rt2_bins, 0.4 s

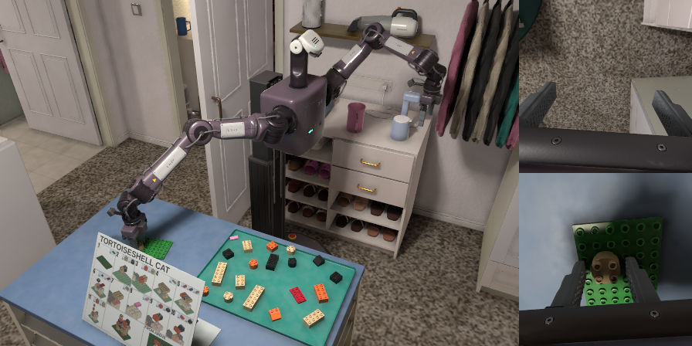R -219 -733 866, 0 0 -100, -37 93 0, 45. L 492 322 1138, 0 0 -100, 0 100 0, 110. Base. Camera 883 -1458 2036, -48 67 -57, 82 57 -3

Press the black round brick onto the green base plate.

0 128 128 134 128 128 128 149 128 128 128 128 128 128 0 128 128 128
